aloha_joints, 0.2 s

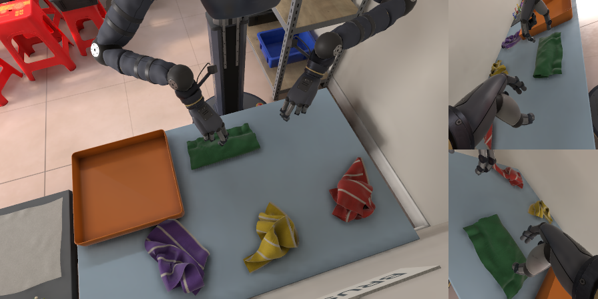R joints -2 46 -24 131 30 -66 18, 395 -194 103, 1 0 -100, 89 46 0, 55, tips 15 12 124, 23 82 125, 6 82 125, -10 40 66, -21 39 60. L joints 42 48 -72 127 40 -58 23, 390 76 122, 1 1 -100, -60 80 0, 55, tips 15 -12 124, 24 -82 126, 6 -82 125, -10 -40 66, -22 -39 60. Torso joints 766. Base. Camera 829 -262 847, -44 10 -89, 28 96 -3
[0.735, 0.846, -1.257, 2.216, 0.699, -1.008, 0.399, 0.57, 0.015, -0.012, 0.124, 0.024, -0.082, 0.126, 0.006, -0.082, 0.125, -0.010, -0.040, 0.066, -0.022, -0.039, 0.060, -0.043, 0.812, -0.414, 2.278, 0.524, -1.147, 0.313, 0.57, 0.015, 0.012, 0.124, 0.023, 0.082, 0.125, 0.006, 0.082, 0.125, -0.010, 0.040, 0.066, -0.021, 0.039, 0.060, 0.766, 0.000, 0.000, 0.000]

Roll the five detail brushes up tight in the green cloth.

[0.757, 0.809, -1.284, 2.183, 0.757, -0.983, 0.313, 0.58, 0.015, -0.011, 0.124, 0.024, -0.082, 0.125, 0.006, -0.082, 0.125, -0.010, -0.041, 0.065, -0.021, -0.039, 0.059, -0.034, 0.927, -0.415, 2.247, 0.716, -1.027, 0.141, 0.57, 0.015, 0.012, 0.124, 0.023, 0.082, 0.125, 0.006, 0.082, 0.125, -0.010, 0.040, 0.066, -0.021, 0.039, 0.060, 0.766, 0.000, 0.000, 0.000]
